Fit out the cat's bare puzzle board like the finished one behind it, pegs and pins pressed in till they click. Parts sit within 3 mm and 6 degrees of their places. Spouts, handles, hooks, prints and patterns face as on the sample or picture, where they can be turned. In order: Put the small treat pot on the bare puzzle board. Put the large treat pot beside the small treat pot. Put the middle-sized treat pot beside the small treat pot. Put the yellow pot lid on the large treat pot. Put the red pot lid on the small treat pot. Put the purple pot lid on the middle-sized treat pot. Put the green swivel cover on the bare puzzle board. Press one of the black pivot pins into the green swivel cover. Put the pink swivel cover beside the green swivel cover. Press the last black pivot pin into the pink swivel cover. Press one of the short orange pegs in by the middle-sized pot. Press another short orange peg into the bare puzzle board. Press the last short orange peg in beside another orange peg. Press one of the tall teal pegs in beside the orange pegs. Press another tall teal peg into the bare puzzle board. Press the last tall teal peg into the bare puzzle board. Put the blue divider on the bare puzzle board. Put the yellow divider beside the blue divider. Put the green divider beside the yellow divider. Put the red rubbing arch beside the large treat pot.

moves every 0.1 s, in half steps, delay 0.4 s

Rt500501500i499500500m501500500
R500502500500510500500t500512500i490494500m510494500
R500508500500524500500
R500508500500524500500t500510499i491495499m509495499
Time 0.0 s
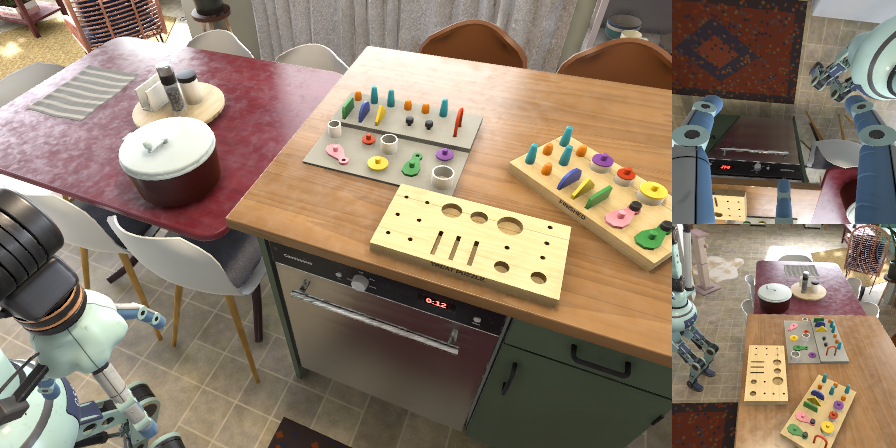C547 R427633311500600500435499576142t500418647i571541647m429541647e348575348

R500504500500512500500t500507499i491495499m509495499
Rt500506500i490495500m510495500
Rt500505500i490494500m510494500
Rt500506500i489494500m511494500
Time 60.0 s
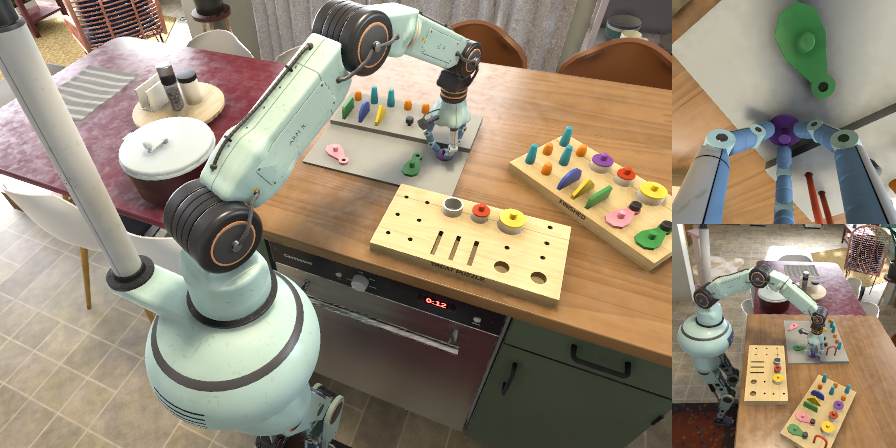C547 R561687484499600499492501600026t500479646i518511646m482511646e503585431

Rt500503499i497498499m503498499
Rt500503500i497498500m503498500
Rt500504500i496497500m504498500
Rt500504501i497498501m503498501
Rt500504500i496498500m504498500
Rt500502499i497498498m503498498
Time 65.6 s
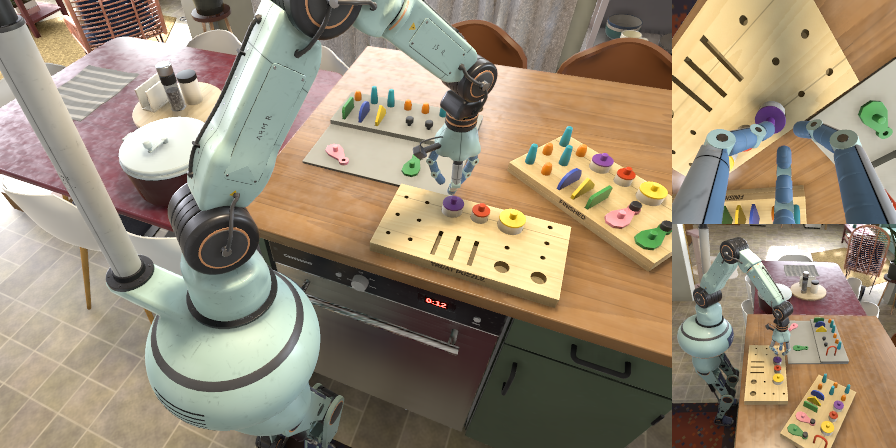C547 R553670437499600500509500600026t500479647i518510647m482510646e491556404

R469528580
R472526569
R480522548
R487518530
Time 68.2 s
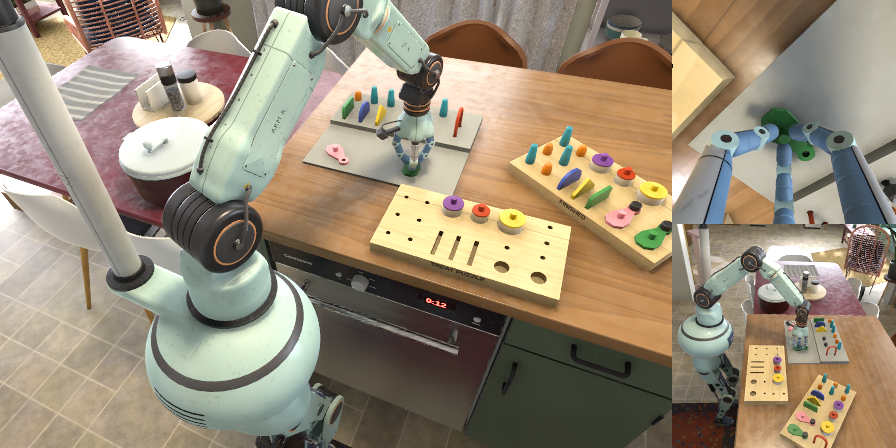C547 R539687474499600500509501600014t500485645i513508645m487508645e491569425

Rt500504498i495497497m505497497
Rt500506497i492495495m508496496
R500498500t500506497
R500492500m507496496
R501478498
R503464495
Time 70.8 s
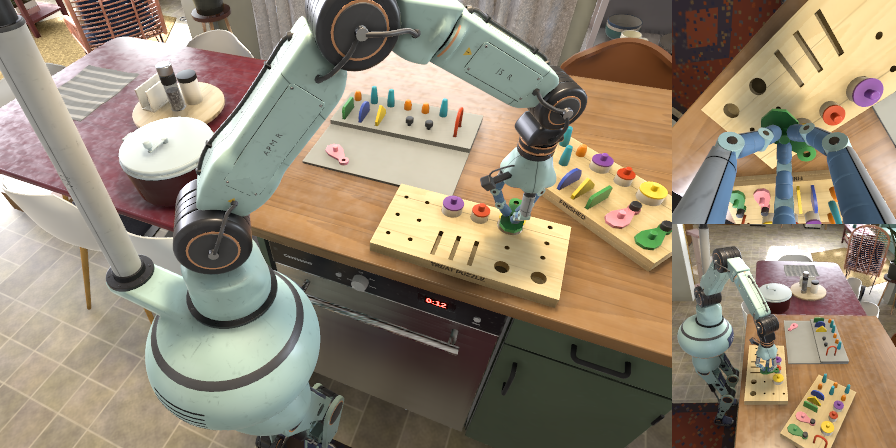C547 R579664404499600501509500600009t500488646i511506646m489507646e503560390

R511550483
R504534496
R500518500
hold
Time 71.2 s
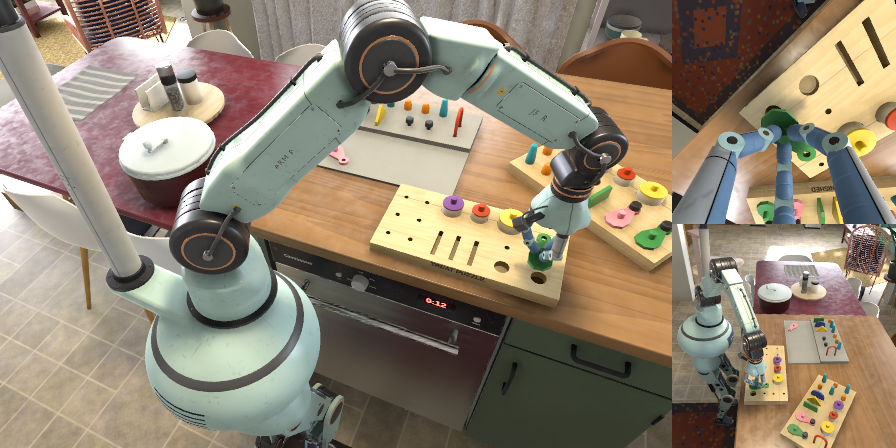C547 R589673385499600500510500599009t500488646i511506646m489507646e512567383

hold
R500500500
hold
R500502500500502500500
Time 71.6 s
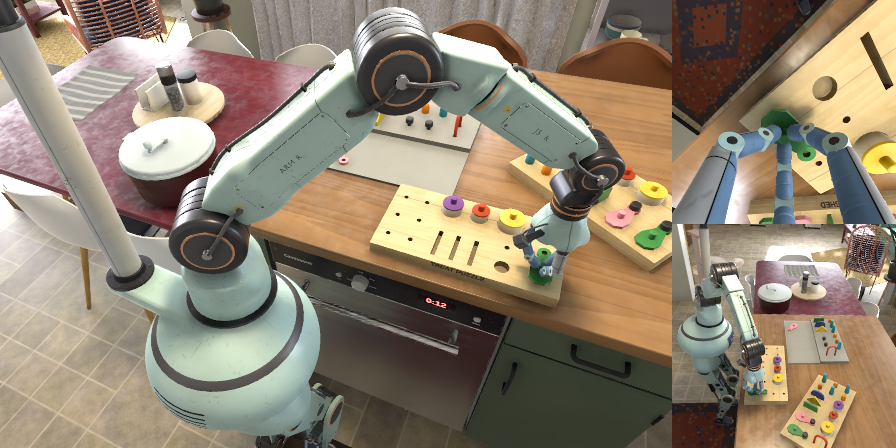C547 R590680383499600500510500599009t500488646i511506646m489507646e516571382

R500504500
R500506500500502500500
R500506500
R500506500
hold
R500502500
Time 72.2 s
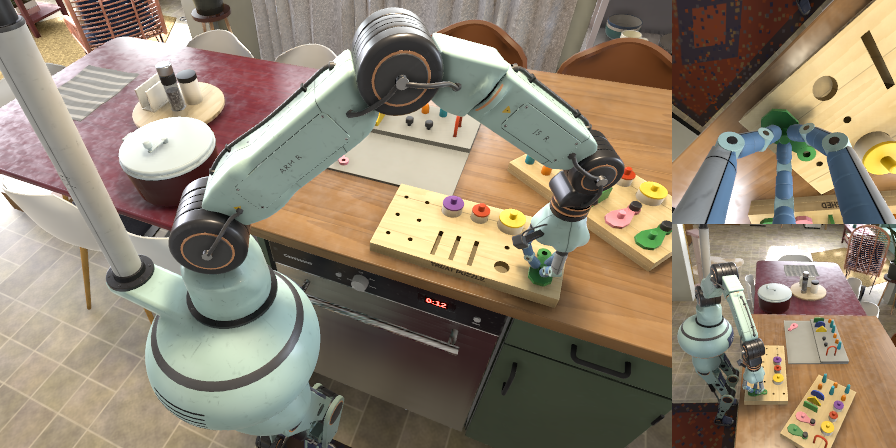C547 R590680383499600500511500599009t500488646i511506646m489507646e516571382

hold
hold
hold
Rt500503499i496498498m503498499
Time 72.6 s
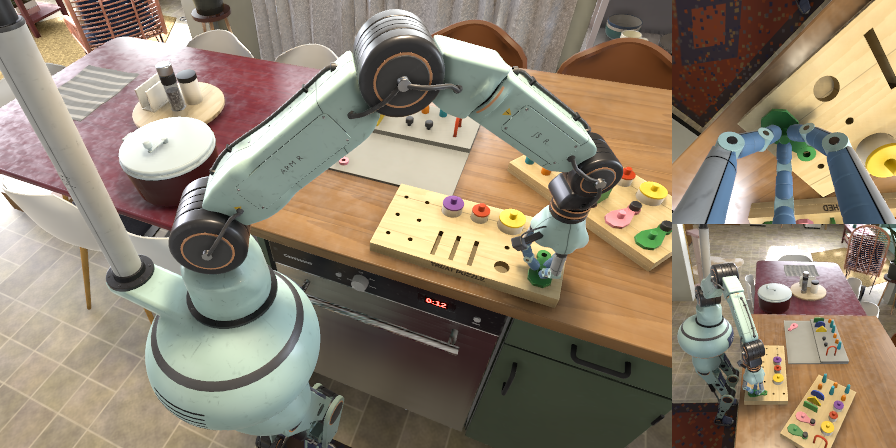C547 R590682383499600500512500599009t500488646i511506646m489507646e516572382

Rt500501500i499500500m501500500
Rt500498500i502501500m498501500
Rt500496500i504502500m497502500
Rt500489500i509505500m491505500
Rt500489500i509505500
Rt500493500
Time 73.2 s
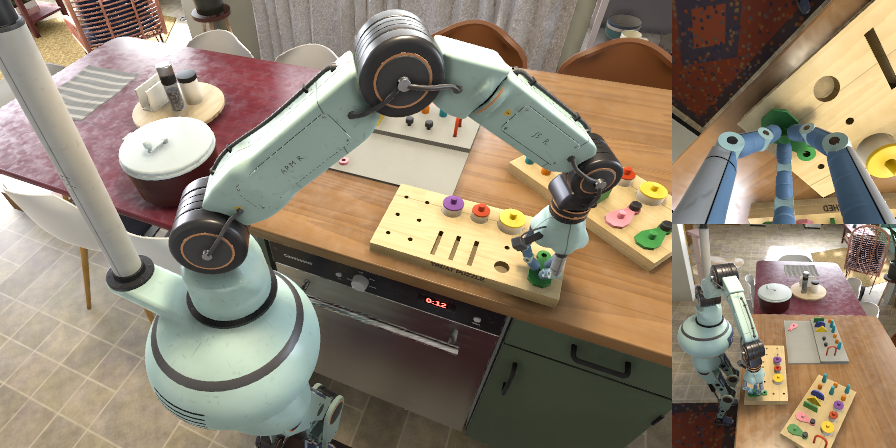C547 R590682383499600500512500599010t500487647i511507646m488507646e516572382

hold
hold
hold
R499492502
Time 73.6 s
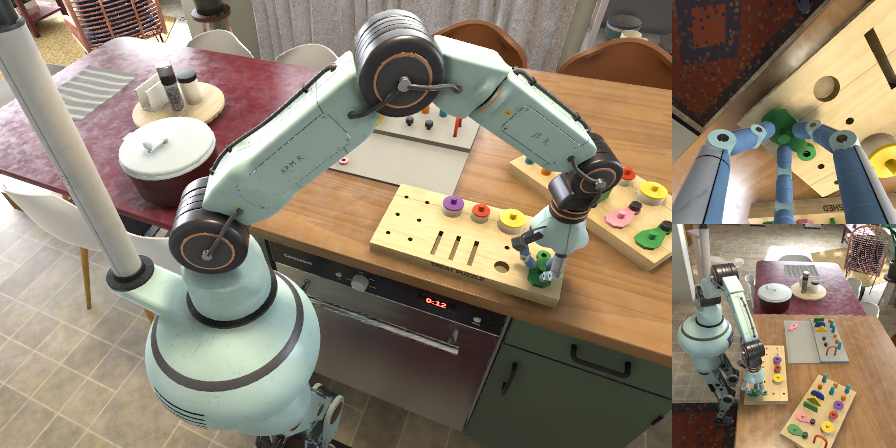C547 R590682383499600500512500599024t500480647i517510646m483510646e516572382

R499476502
R496458509
R491444527
R484448555500496500500
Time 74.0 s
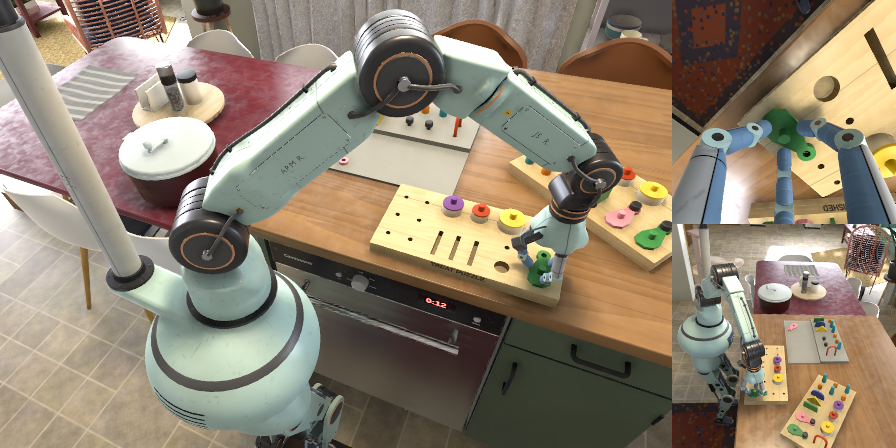C547 R590682383499600500512500599034t500475647i522513646m479513646e516572382

R478460583500492500500
R473476598500488500500
R471490602502484501500
R470498604502482501500
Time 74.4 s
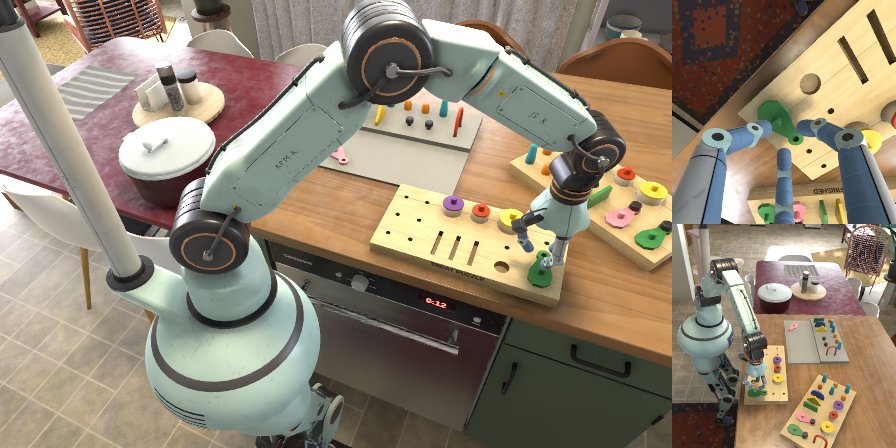C547 R589672388500600500511500599034t500475647i522513646m479513646e513568383

R470502606500480500500
R471502606500480500500
R471502606502480501500
R470504604502480501500
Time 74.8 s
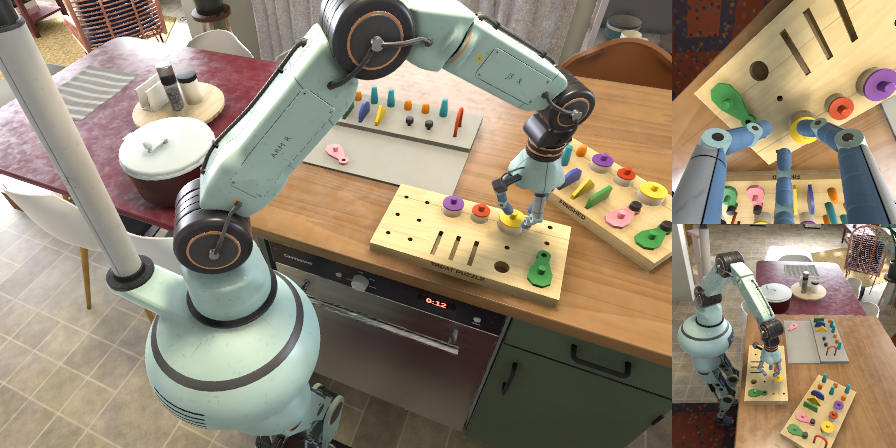C547 R583667409500600500501500600034t500475647i522513646m479513646e507564392

R470504606502480501500
R472502605500480500500
R472504605500480500500
R471504606502482501500
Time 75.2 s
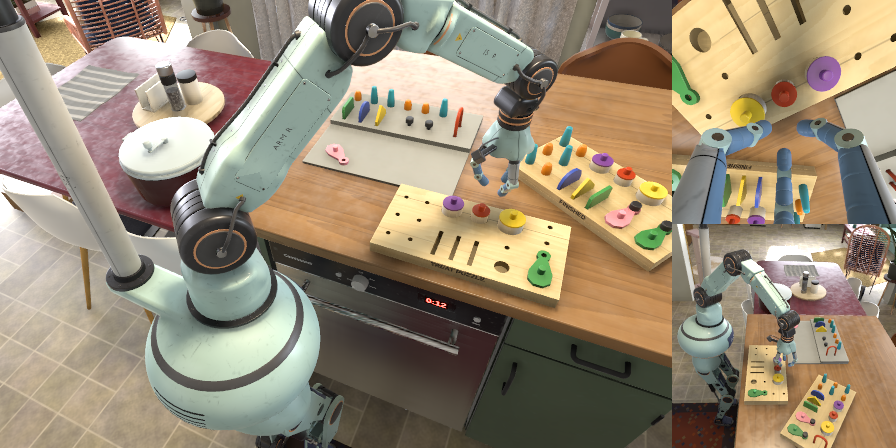C547 R576668432500600500486500599034t500475647i522513646m479513646e504565402

R470502606502482501500
R470504606502480501500
R472504605502480501500
R471504606501480498500
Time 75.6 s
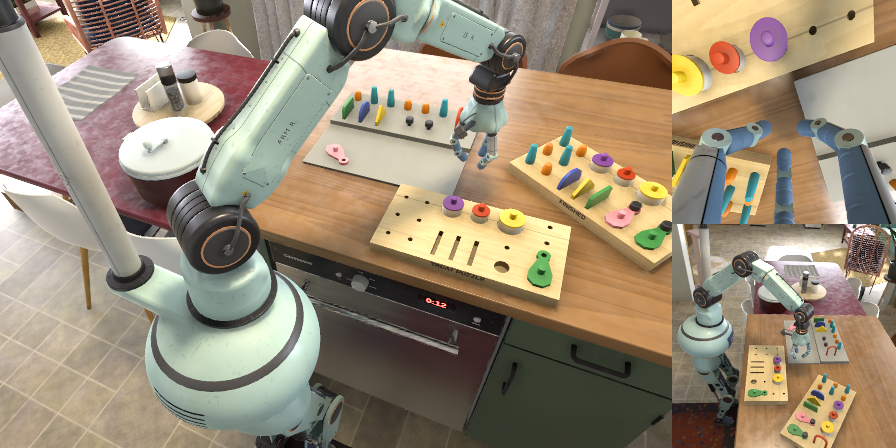C547 R570669455500600499471501596034t500475647i522513646m479513646e502569412

R471504606501480498500
R471506606502482501500
R473512603502486501500
R476522593502490501500
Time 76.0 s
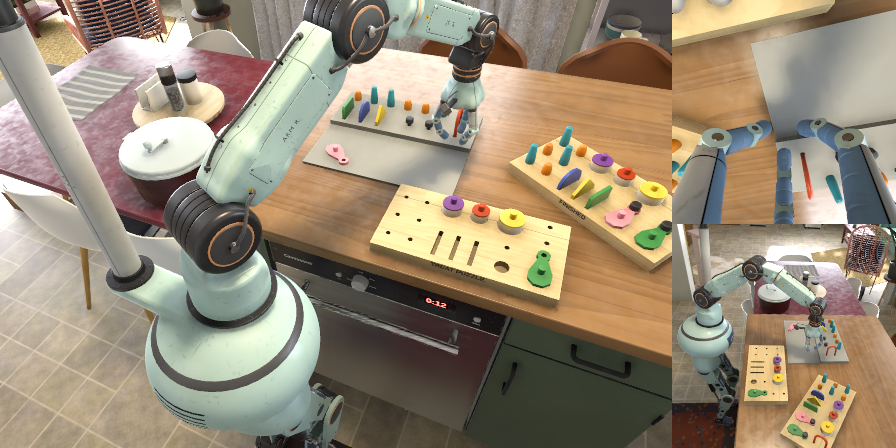C547 R564669479499600499457500590034t500475647i522513646m479513646e501576424

R479530577
R487532552501498498500
R493532528501498498500
R498524508
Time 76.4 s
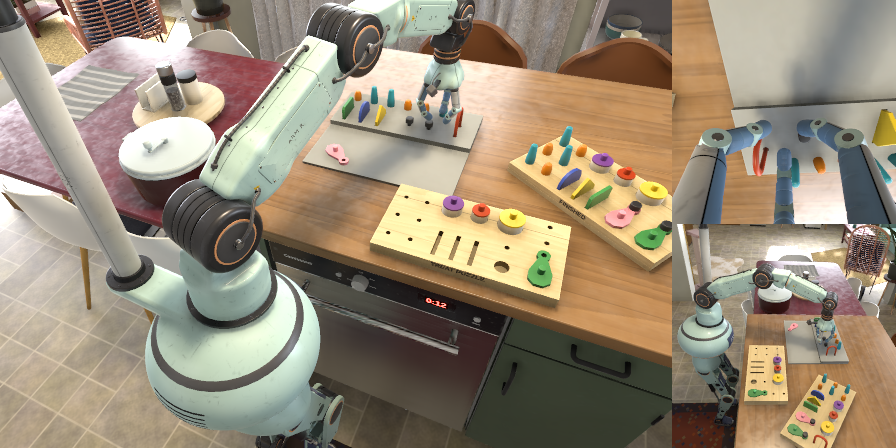C547 R557671501499600499446500584034t500475647i522513646m479513646e500589436

hold
hold
R500500500
hold
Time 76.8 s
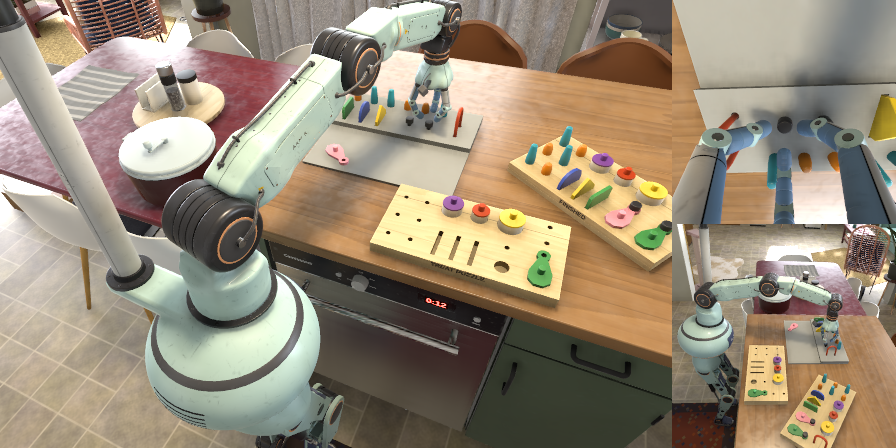C547 R554678511500600499445501583034t500475647i522513646m479513646e500602444

R500506500
R500514500
R500522500
R500524500
R500516500
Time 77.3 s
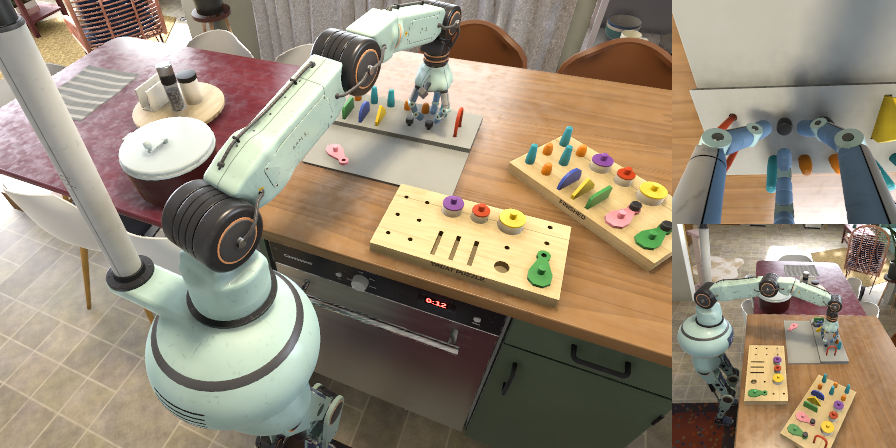C547 R554679511500600500445500583034t500475647i522513646m479513646e500603444

R498506499
hold
R500500500
hold
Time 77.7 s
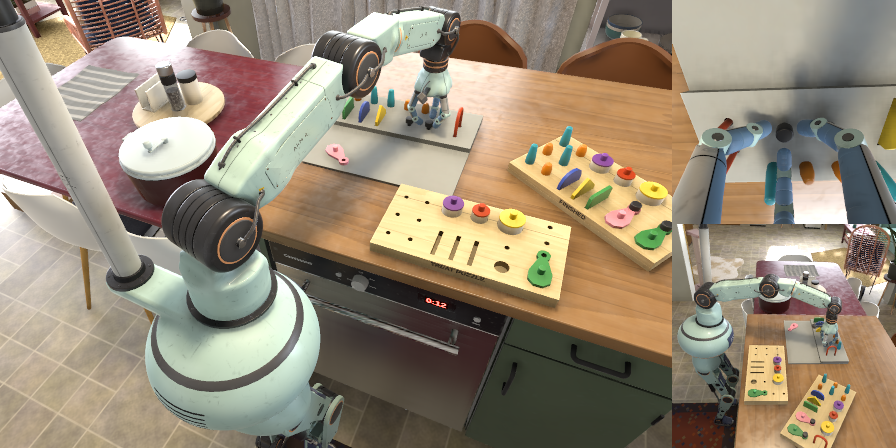C547 R554683511500600500445500583034t500475647i522513646m479513646e500604444

Rt500505500i491495500m509495500
hold
Rt500505500i496498500m504497500
Rt500505500i496498500m503498500
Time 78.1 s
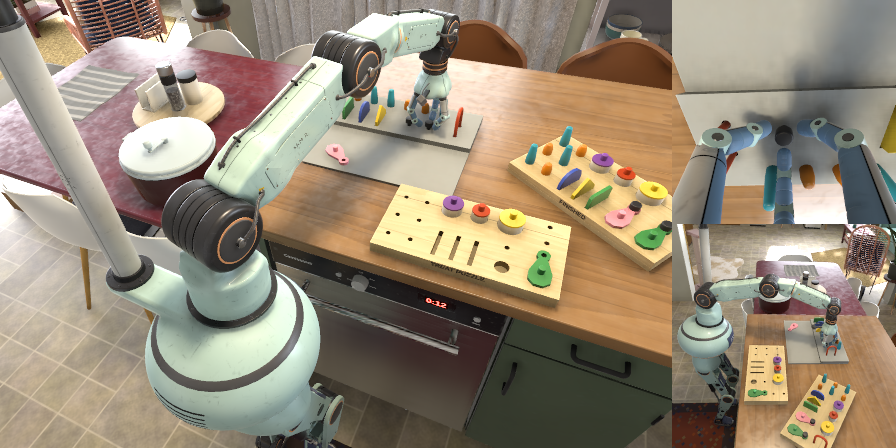C547 R554684511500600500445500583034t500475647i522513646m479513646e500604444

Rt500505500i499500500m501500500
Rt500502499i496498498m504498498
Rt500504497i492495495m509495495
Rt500504497i491494495m509494495
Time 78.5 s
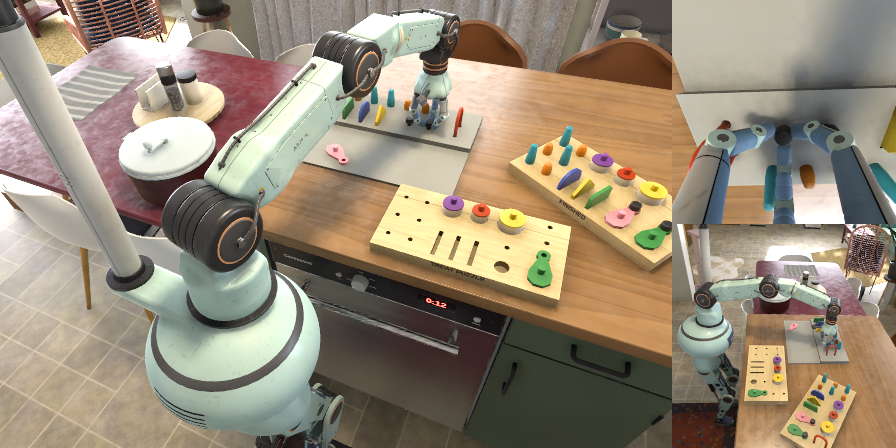C547 R554684511500600500445500583020t500480647i515509647m485509647e500604444

Ri492495496m508496496
R500496500i493496497
R500488500t500505498
R500474500
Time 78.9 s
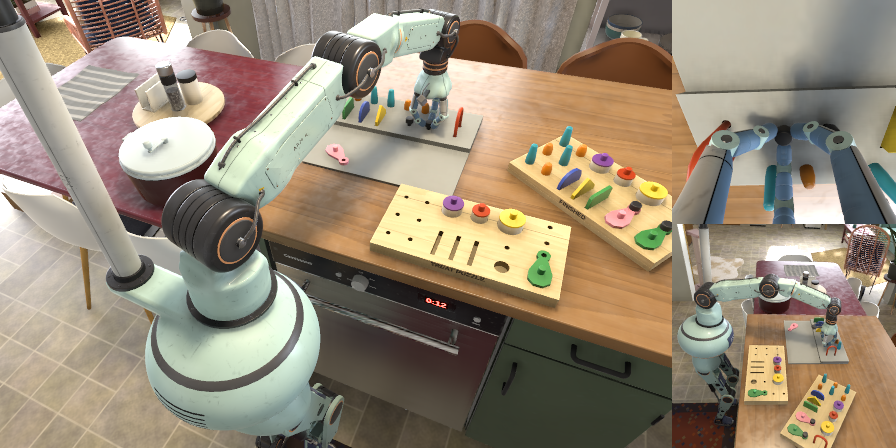C547 R554684511500600500445500583017t500483646i514508646m486508646e500604444

R502460492
R506446479
R515442456
R524452429500502500500
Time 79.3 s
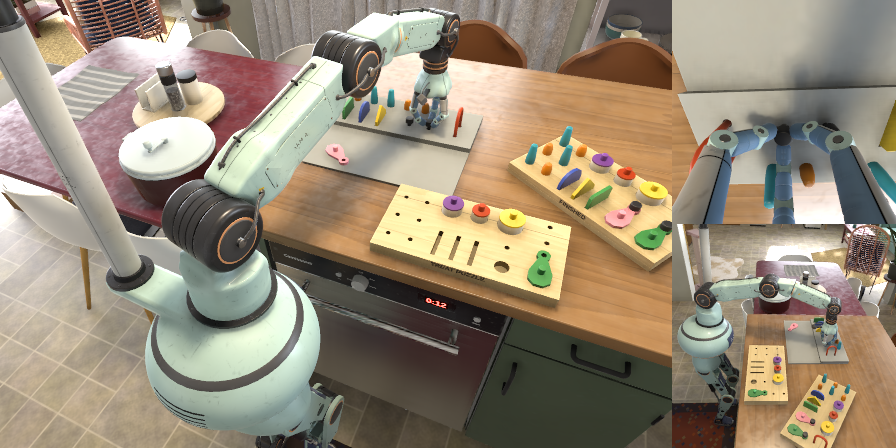C547 R554683511500600500445500583017t500482646i514508646m486507646e500604444

R529466411499504502500
R532478404499504502500
R534488401500504500500
R533492403500504500500
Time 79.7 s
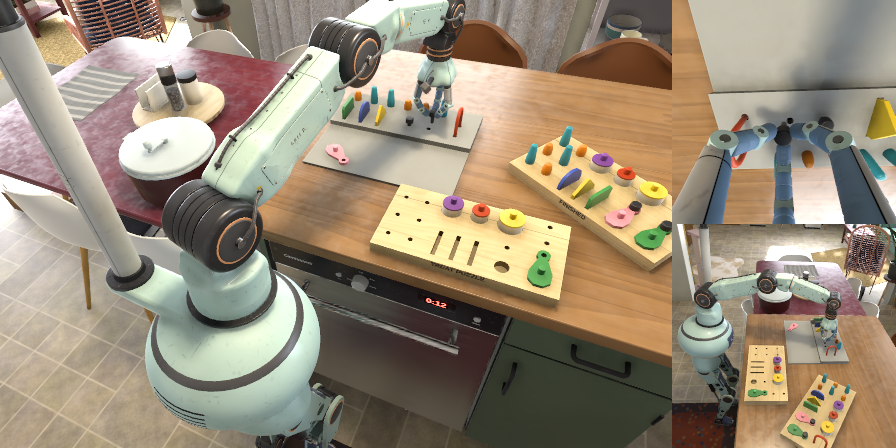C547 R556672506500600500445500583017t500482646i514508646m486507646e500595440

R533494403498506499500
R534496401498506499500
R533496403500504500500
R534496401499504502500
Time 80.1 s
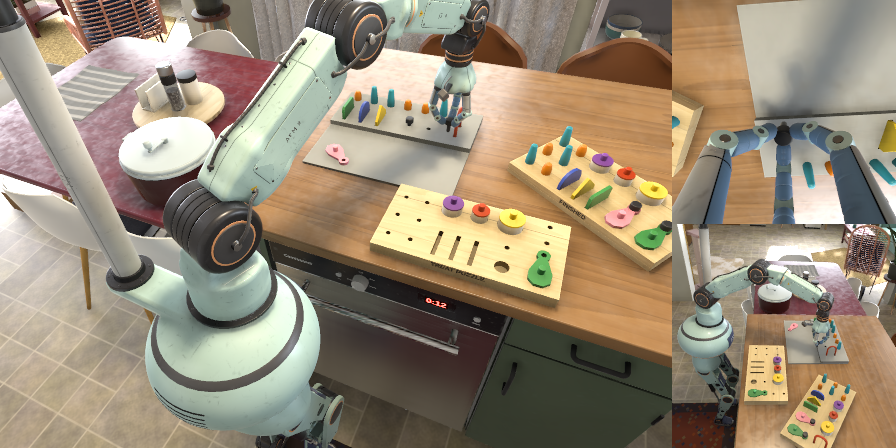C547 R563667486499600500447499585017t500482646i514508646m486507646e501580428

R535496403497506501500
R536496402498506499500
R534494401498504499500
R534496401498504499500
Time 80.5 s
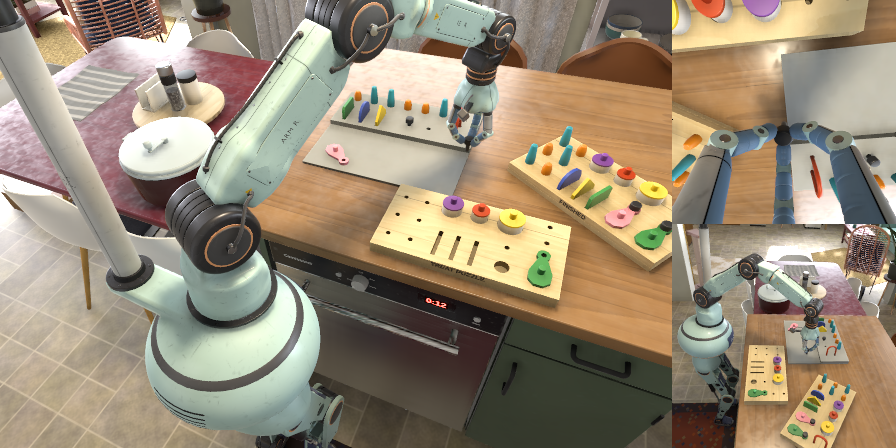C547 R570666464500600501451499587017t500482646i514508646m486507646e503572417

R535496403500506500500
R534496405500506500500
R532496404498504499500i492496496m507496497
R533496403498504499500
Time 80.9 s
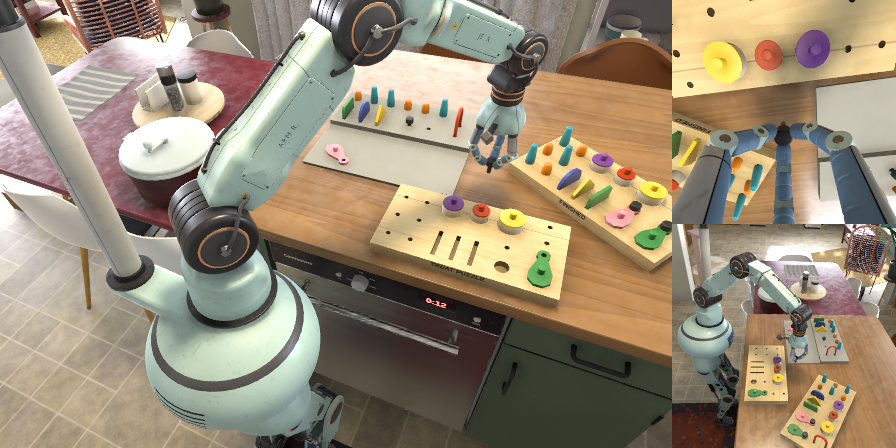C547 R577665445500600500454499589017t500482646i514508646m486507646e505568407

R535500403500504500500
R535506403500504500500
R530516412
R523524431498502499500
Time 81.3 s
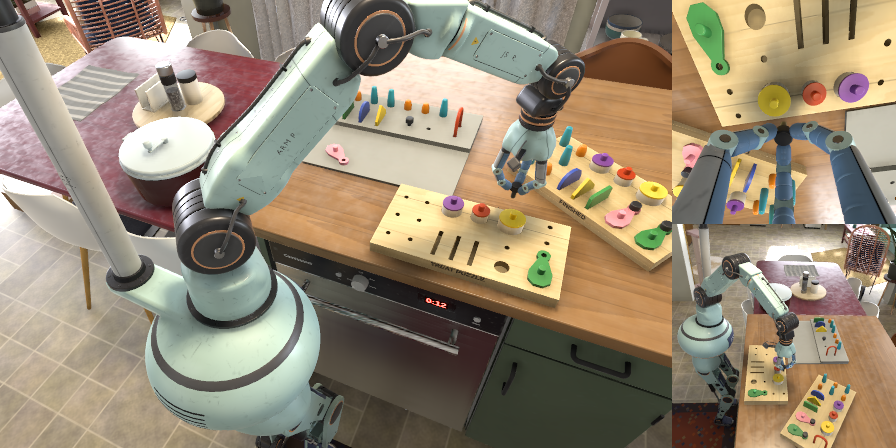C547 R586664421500600500457499590017t500482646i514508646m486507646e508567398

R517528453
R509528478
R504524493
hold
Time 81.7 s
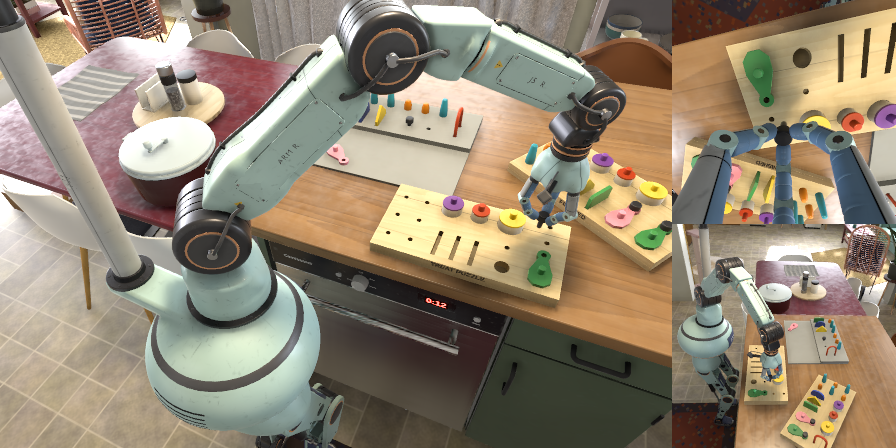C547 R593665401499600501460499591017t500482646i514508646m486507646e512569389

hold
hold
R499508502497500501500t500510495i486492492m514492492
R498518504496500500500t500517491i477487485m522487485
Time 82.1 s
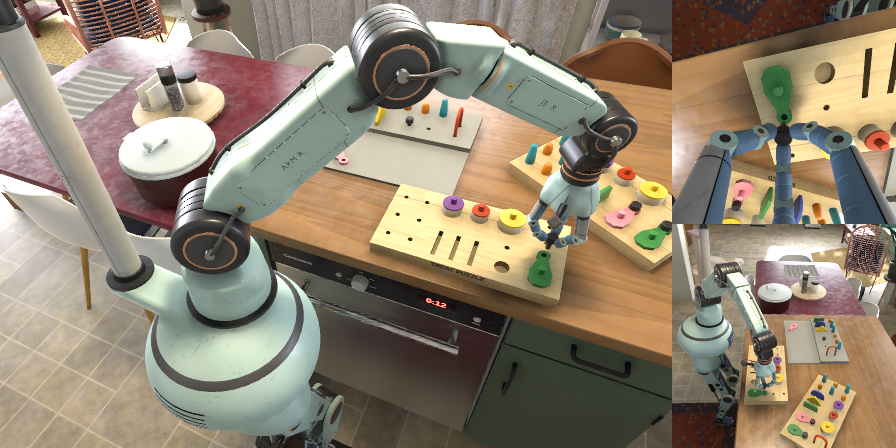C547 R595671394500600500460500592017t500482646i514508646m486507646e516572386

R501522503t500520489i474486482m525485482
R500520500m525486482
R500518500i476486483
R500514500
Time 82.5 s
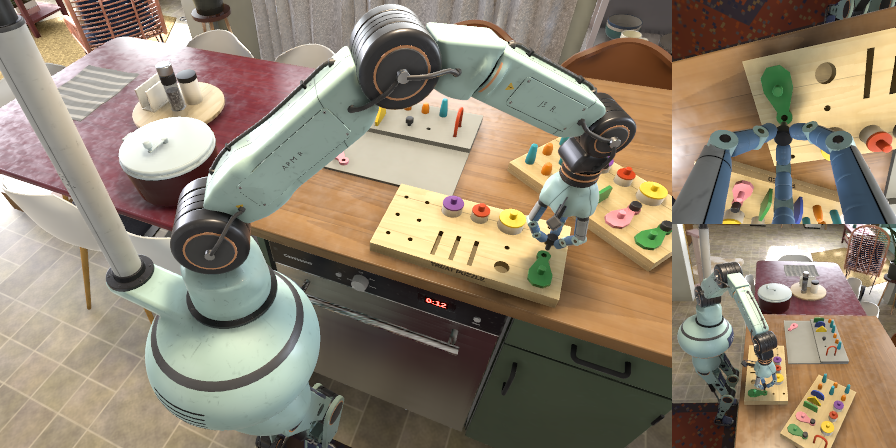C547 R595672394500600500460500592016t500483646i514508646m486507646e516572387

R500510500
R500508500
R500512500
R500514500499500502500
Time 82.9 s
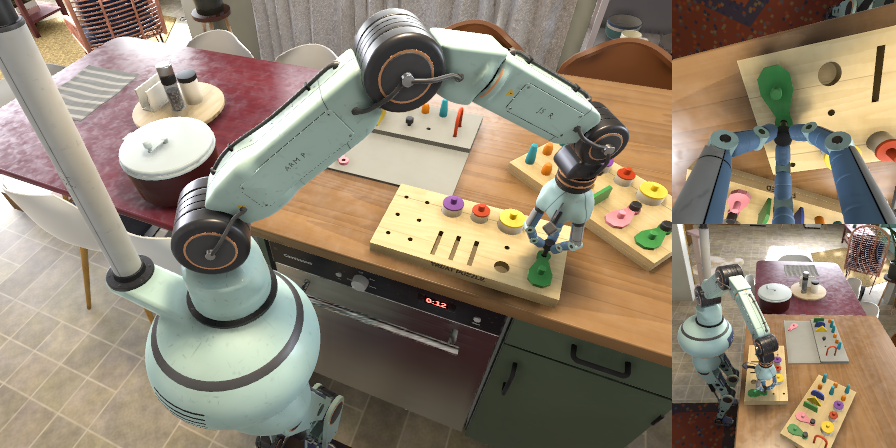C547 R595676394500600498460502592015t500483645i513507645m487506646e517574387

hold
hold
R500506500
hold
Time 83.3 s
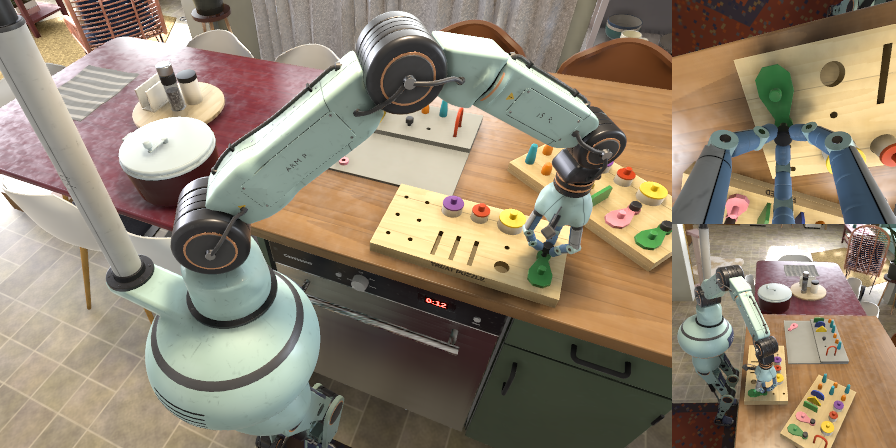C547 R595679394500600498460502592014t500483645i513507645m487506646e518575387

Rt500523486i472483477m530484477
R498514499499500497500t500531479i464478466m538480465
R498520499498500495500t500532478i463478464m539479463
R498518499
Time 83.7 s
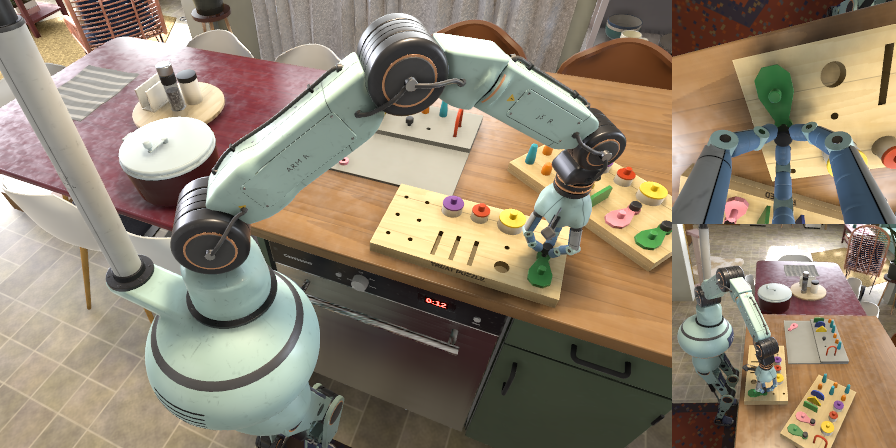C547 R595679394499600498460502592014t500483645i513507645m487506645e518575388

R500518500i463477464
R500524500
R500528500
R500530500i462478463
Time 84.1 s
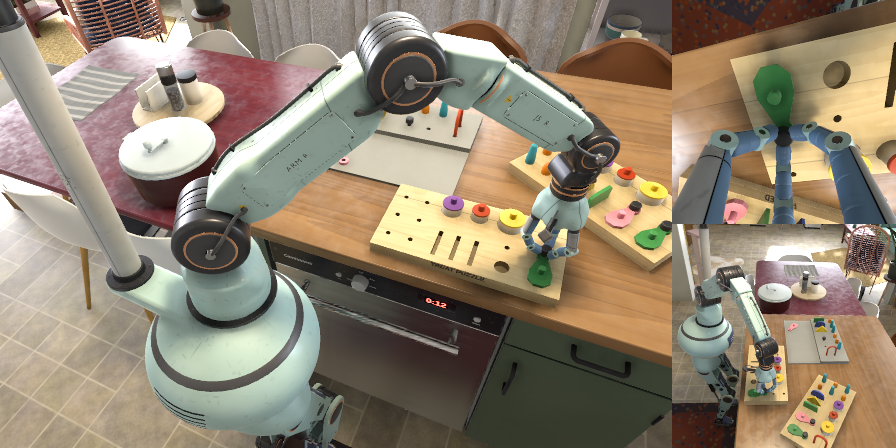C547 R595681394502600497460503592014t500484645i513507645m487506645e518575388

R498526499500500500500
R498528499
hold
R500522500
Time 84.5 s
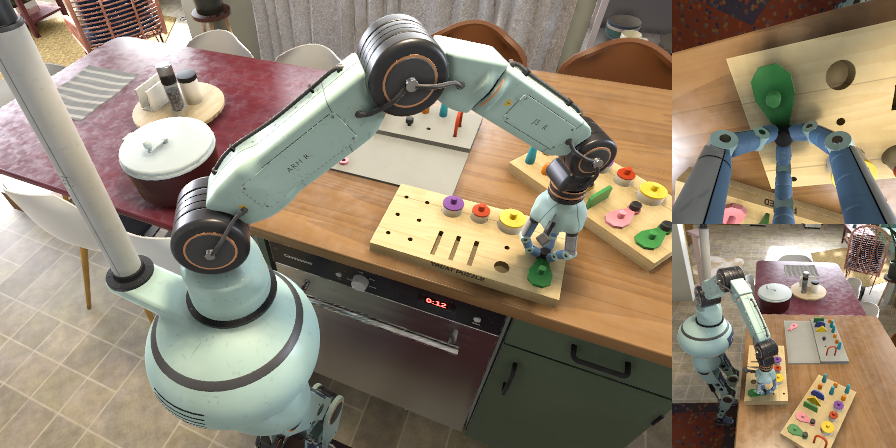C547 R595683394502600497460503592013t500484645i513507645m488506644e519576388

R500514500
R500508500
R500502500
R498500499
hold
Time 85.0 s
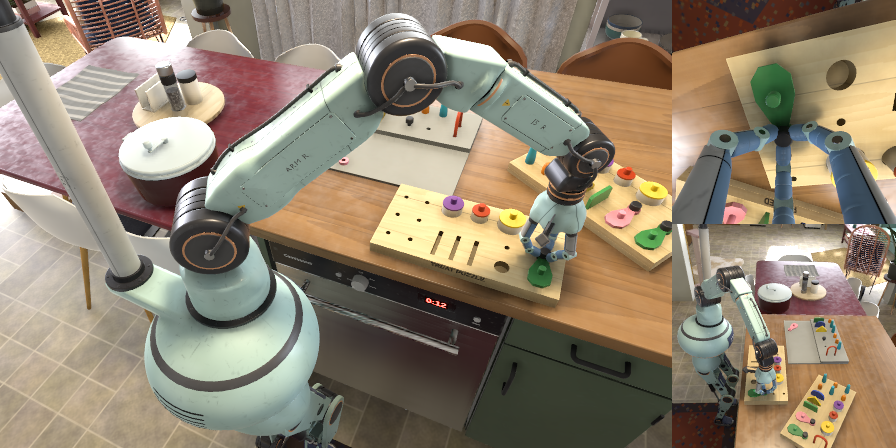C547 R595683394503600497460504592013t500484645i513507645m488506644e518576388

hold
Rt500517491i478487485m523487485
Rt500501500i499500500m501500500
Rt500498500i502501500m499501500
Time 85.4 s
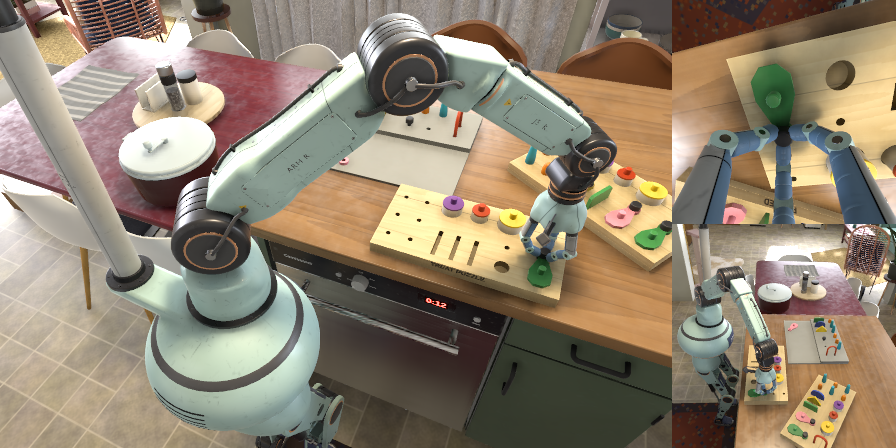C547 R595683394502600497460503592013t500484645i513507645m487506645e518575388

R500502500t500496500i503502500m497502500
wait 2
Rt500501500i502501500m499501500
Rt500500501i503501500m497502500
R500490500t500498501i503502501m497503501
